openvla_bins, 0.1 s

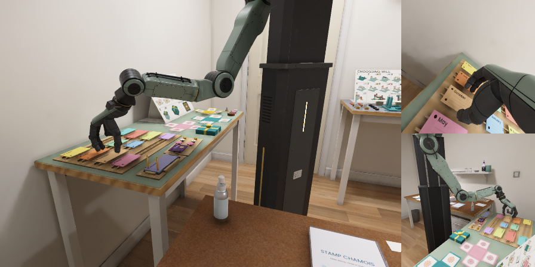R -336 49 835, 3 95 30, -93 -9 36, 60, tips 20 16 149, 31 95 150, 8 95 150, -14 48 80. Base. Camera 342, -1 -95 -30

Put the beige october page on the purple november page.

128 128 128 128 128 128 132 128 128 128 128 128 128 128 128 128 128 128 128 128 128 128
